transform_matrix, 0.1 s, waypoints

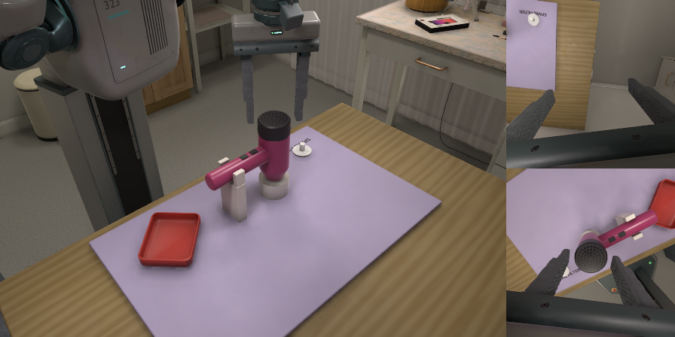R 513 -57 189, 0 0 -100, -78 -62 0, 72. L 692 277 348, 0 0 -100, 0 100 0, 128. Camera 842 -578 568, -46 63 -63, 82 57 -3
right matrix: 0.621 -0.784 0.000 0.513 -0.784 -0.621 -0.001 -0.057 0.001 0.001 -1.000 0.189; gripper: 0.072
left matrix: -1.000 0.000 -0.002 0.692 0.000 1.000 -0.001 0.277 0.002 -0.001 -1.000 0.348; gripper: 0.128

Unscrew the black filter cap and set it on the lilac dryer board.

right matrix: 0.624 -0.781 0.003 0.513 -0.781 -0.624 0.002 -0.058 0.000 -0.003 -1.000 0.167
left matrix: -1.000 0.000 -0.001 0.692 0.000 1.000 0.000 0.277 0.001 0.000 -1.000 0.348
